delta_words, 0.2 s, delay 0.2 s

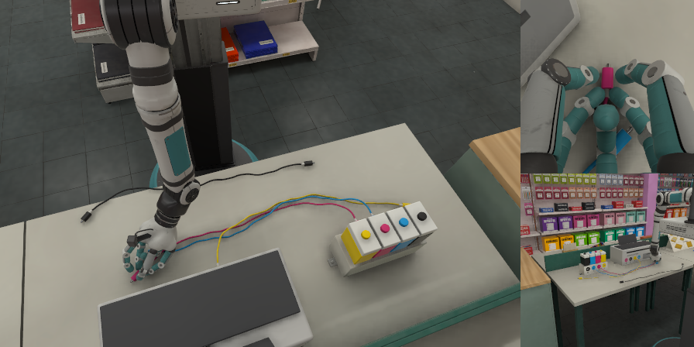R -275 879 250, -44 67 -59, -15 60 79, 23, tips 0 -28 147, 27 -9 147, 7 6 147, 11 -17 92, -9 -5 147. Camera 897, 3 85 53, 100 -4 0

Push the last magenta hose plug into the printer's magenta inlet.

R right 47 up 41 away 15 tipnear 1 ccw 9 close 15t500500500i500500500m493494495r501500501l507505495
